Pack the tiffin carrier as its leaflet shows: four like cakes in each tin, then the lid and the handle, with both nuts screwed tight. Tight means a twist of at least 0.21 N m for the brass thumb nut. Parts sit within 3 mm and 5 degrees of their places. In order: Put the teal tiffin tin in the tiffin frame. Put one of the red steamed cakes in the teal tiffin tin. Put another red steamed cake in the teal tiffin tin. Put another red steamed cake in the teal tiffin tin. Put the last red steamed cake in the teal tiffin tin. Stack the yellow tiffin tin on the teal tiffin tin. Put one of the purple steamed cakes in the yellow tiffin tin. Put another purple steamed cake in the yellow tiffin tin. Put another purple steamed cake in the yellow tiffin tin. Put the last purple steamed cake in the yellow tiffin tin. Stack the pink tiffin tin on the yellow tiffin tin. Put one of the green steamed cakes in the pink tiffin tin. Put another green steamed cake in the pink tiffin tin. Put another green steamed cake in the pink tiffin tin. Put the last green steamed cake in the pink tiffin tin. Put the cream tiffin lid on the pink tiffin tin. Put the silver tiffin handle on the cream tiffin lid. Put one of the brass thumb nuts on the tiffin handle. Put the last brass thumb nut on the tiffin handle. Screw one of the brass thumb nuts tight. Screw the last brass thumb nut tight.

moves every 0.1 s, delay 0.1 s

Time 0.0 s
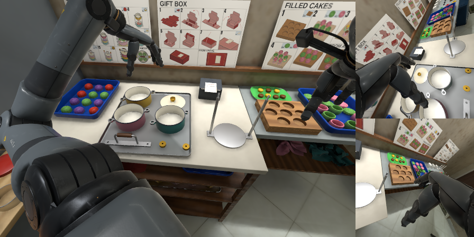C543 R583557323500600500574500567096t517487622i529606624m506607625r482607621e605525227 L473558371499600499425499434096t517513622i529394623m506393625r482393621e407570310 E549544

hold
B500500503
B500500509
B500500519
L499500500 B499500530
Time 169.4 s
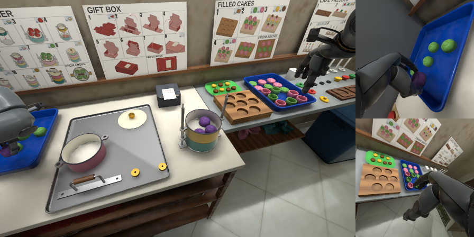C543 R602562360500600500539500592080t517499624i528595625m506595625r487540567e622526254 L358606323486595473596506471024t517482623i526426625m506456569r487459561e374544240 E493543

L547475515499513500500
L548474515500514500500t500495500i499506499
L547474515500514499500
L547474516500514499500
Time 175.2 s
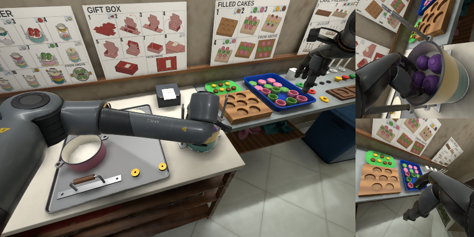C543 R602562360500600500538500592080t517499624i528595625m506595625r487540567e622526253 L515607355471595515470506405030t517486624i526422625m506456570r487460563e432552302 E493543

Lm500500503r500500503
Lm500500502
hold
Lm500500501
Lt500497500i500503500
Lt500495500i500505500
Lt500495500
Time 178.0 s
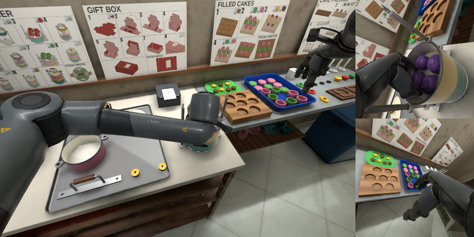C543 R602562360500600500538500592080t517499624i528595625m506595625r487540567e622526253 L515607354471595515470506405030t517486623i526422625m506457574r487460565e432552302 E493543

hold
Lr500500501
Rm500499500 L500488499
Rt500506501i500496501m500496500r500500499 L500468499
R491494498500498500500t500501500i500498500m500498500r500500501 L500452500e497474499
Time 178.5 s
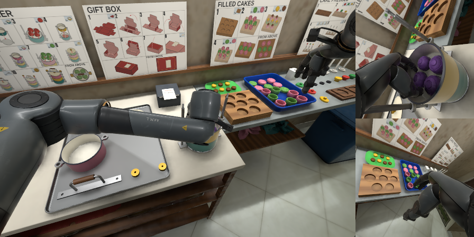C543 R602562360500600500538500592079t517499624i528594625m506595625r487540567e622526253 L515604354472595515470506405030t517486623i526422625m506457575r487460566e432552302 E493543

R476484496500495500500t500504500i500498500m500498500r500500499 L499445500
R462483494500492500500t500512500i500494500m500494500r500500498 L499445499
R452493492500490500500t500499500i500500499m500499500r500499500 L499445499
R447503491499489500500t500495499i500502500m500502500r500500501 L496446500
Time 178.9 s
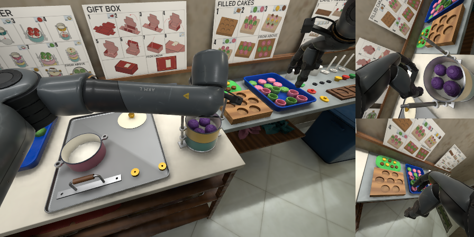C543 R590556358500600501530499595065t517508624i527589625m506589625r487540565e622526255 L515580354472595515470506405030t517486623i526422625m506457575r487460566e432540302 E493543

R446506492499488500500t500493499m500504500 L490448501e496476495
R447506492500488500500i500502500 L477461503e484482493
R446505491500489500500 L460479505e468493490
R445505491500489500500e494499522 L448495506e457503486
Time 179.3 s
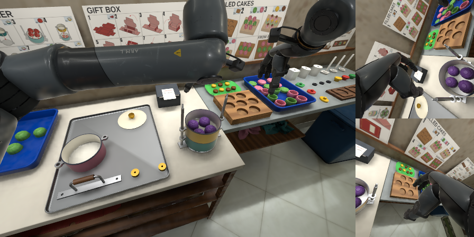C543 R566560354500600500513500599075t517501624i528593625m506593625r487540566e620527261 L507561355471595515470506405030t517486623i526422625m506457575r487460566e428532300 E493543

R444505492500488501500 L444503508500500499500e454508483
R445504492500489501500 L445506508e456509480
R447505491500489501500 L446506507499500500500e459507477
R448505491500488500500 L447506506499500500500
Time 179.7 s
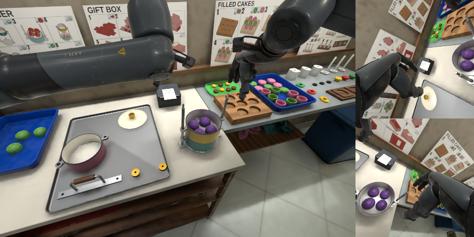C543 R543562350500600500496500600076t517501623i528593625m506593625r487540566e617527272 L484562358473595515470506405030t517486623i526422625m506457575r487460566e410535292 E493543

R446506491500488500500 L446506506
R445507491500489500500 L445506507
R446508491500489501500 L445506507499500499500
R448510491500489501500e474500531 L446506507e474502468
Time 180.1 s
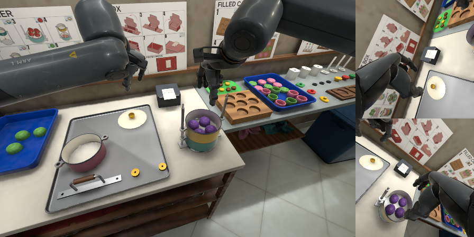C543 R519564346501600500479500598076t517501623i528593625m506593625r487540566e609528287 L460565360473595514470506405030t517486623i526422625m506457575r487460566e394538280 E493543

R448512491500489501500e471500530 L446506506e478499469
R448514491500489500500 L446507505
R448517491500489500500 L446509505
R449518492500489501500 L446512503
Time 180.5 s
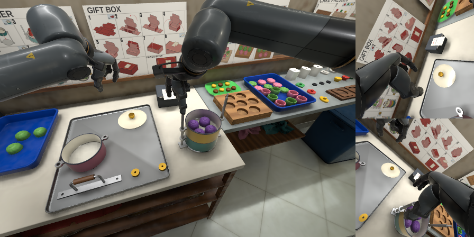C543 R496570342501600500463500593076t517501623i528593625m506593625r487540567e596528301 L436568363474596514469505405030t517486623i526422625m506457575r487460566e384538267 E493543

R450519492501489501500 L446514501
R450519492501489501500 L448516499499500499500
R450519491500489501500 L449518497
R451520492500489501500 L449519496
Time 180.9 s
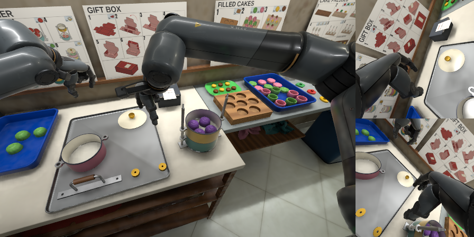C543 R471580337500600500446500584076t517501623i528593625m506593625r487540567e575533313 L411576362475596513470505405030t517486623i526422625m506457575r487460566e377539252 E493543

R450520492501490500500 L449521495e495494477
R450519492501490500500 L451522494
R451520492500489501500 L451522494500500499500
R451520492500489501500 L451523494
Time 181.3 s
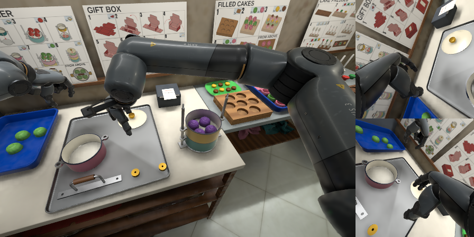C543 R452587334501600500435501576076t517501623i528593625m506593625r487540567e560536316 L391584360475596513470505405030t517486623i526422625m506457575r487460566e376537244 E493543

R450520492500490501500 L451523494
R450519493501490501500 L451523494
R451519493501489501500 L450523494
R454522493500490501500 L450522494499499500500
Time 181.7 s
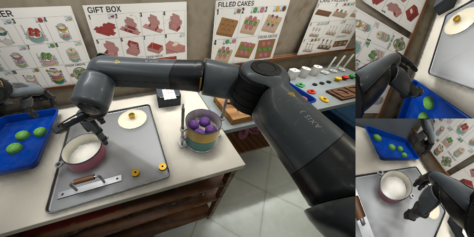C543 R430596330501600500423501564076t517501623i528593625m506593625r487540567e541542316 L369594357476596513470505405030t517486623i526422625m506457575r487460566e375538240 E493543

R460528494500492501500 L451522494
R472524497501494501500 L451523494500500499500
R488512500 L452523494
L455524494500500500500
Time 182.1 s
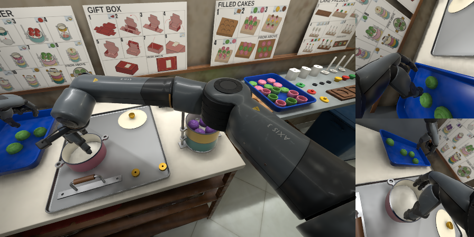C543 R415606327501600500417501555076t517501623i528593625m506593625r487540567e525550312 L348605354478597512470505405030t517486623i526422625m506457575r487460566e375542242 E493543

L461529494
R501499500500500501500 L473525496
L487513498
hold
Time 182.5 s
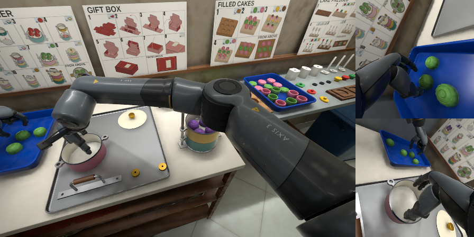C543 R415606327500600500417500555076t517501623i528593625m506593625r487540567e525550312 L333615352478597512470505405030t517486623i526422625m506457575r487460566e375550248 E493543

hold
hold
hold
R500512500
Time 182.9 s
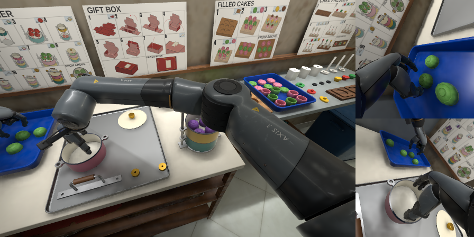C543 R415606327500600500417500555076t517501623i528593625m506593625r487540567e525550312 L333615352477597512470505405030t517486623i526422625m506457575r487460566e375551248 E493543

R500524500
R501529500
R501526500
R500515499
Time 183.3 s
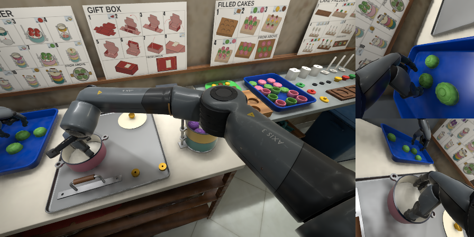C543 R415617327500600500417500555076t517501624i528593625m506593625r487540567e524555311 L333615352477597512470505405030t517486623i526422625m506457575r487460566e375551248 E493543

hold
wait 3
Rt500497500i500502500m500502500
Rt500492500i501508500m500508500
Rt500487498i501512499m500513500
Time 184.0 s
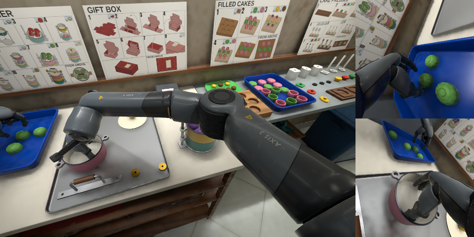C543 R415618327500600500417500555077t517500624i528593625m506593625r487540567e524556311 L333615352477597512470505405030t517486623i526422625m506457575r487460566e375551248 E493543

Rt501486497m500513500
Rt501486496i500504499m500513499
Rt501484495m500513498
Rt501482494i500501500m500514497
Rt501480493m500515496
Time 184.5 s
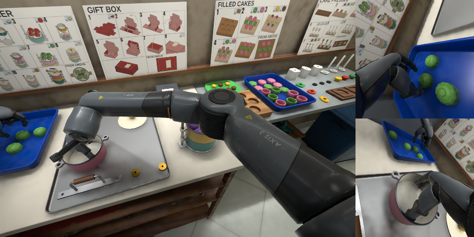C543 R415618327500600500417500555090t516497624i529606624m506600627r487540567e524556311 L333615352477597512470505405030t517486623i526422625m506457575r487460566e375551248 E493543

Rt502479492m500516495
Rt502478492m500517494
Rt502478491i500502499m500519493
R501500500t503477491m500521493
Rm500523492
Rt503477491m500525491
